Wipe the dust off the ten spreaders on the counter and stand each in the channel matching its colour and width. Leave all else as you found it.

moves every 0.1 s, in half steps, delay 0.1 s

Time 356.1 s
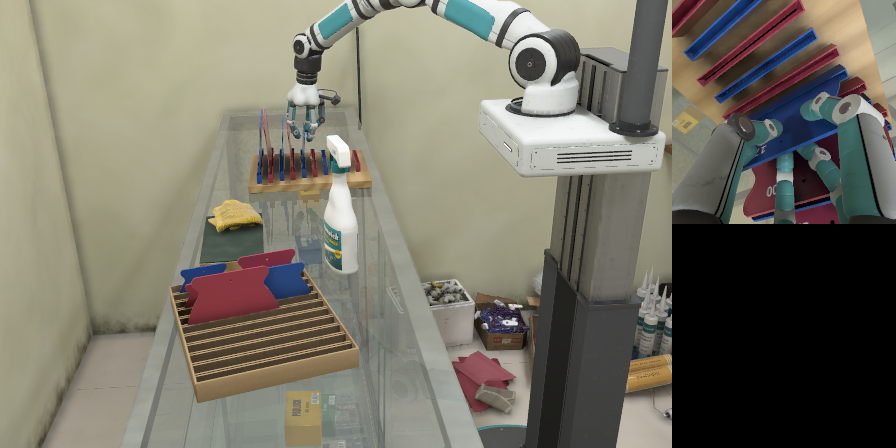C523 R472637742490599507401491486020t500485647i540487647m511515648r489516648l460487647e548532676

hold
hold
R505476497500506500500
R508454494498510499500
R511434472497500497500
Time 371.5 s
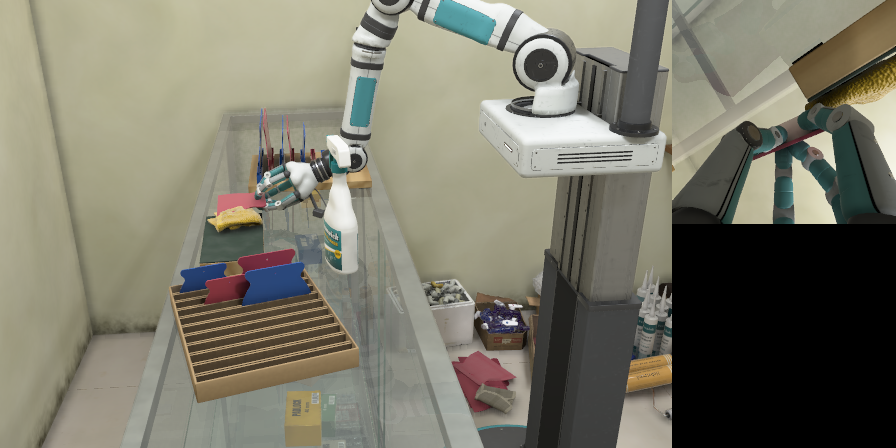C523 R449655656409540491461408492002t500492646i530495647m505509644r494507644l473488646e533532652

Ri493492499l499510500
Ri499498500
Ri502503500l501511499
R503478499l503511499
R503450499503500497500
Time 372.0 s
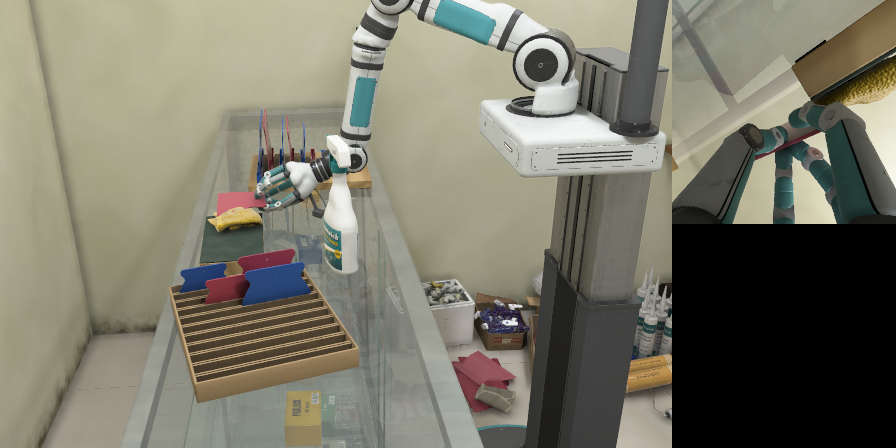C523 R449655657409540491461408492003t500493646i525489646m505509644r494508644l472489647e533531652

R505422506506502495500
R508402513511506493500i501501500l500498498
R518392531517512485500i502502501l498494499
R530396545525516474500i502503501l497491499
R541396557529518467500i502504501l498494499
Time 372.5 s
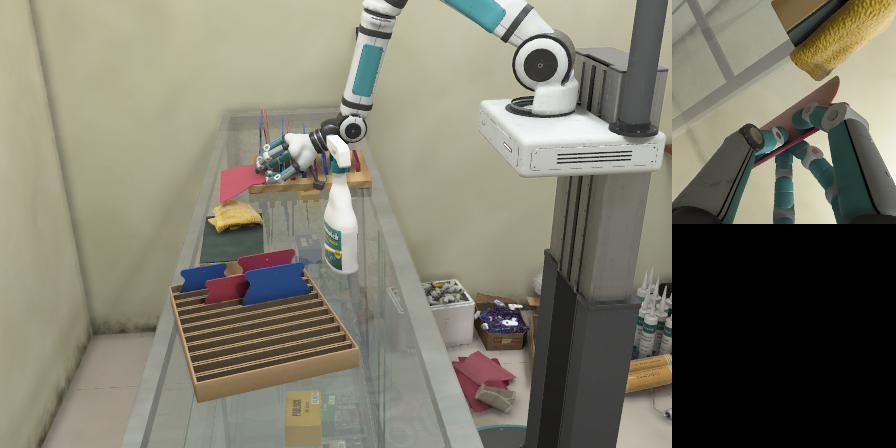C523 R452633662412548501452413486001t500493646i527491647m506507644r495507644l472490646e548506645

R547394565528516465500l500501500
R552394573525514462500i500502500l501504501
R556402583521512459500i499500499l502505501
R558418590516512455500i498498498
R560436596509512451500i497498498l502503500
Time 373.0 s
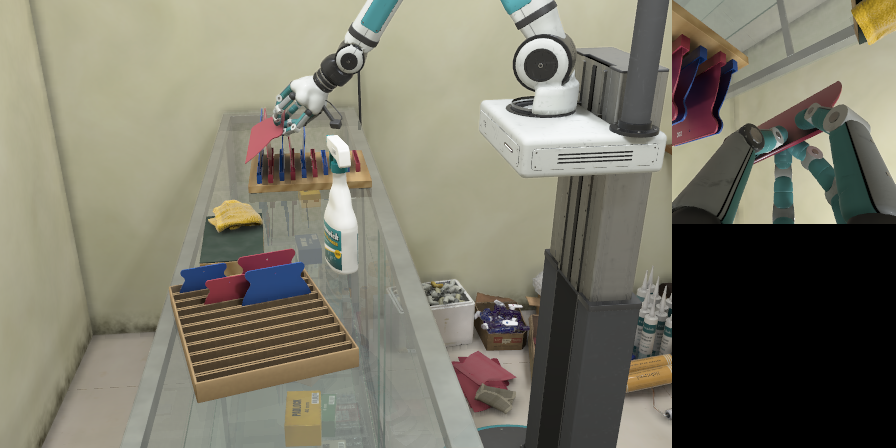C523 R466607681435572525424439477001t500492646i528492647m506507644r494506644l472490647e572488638

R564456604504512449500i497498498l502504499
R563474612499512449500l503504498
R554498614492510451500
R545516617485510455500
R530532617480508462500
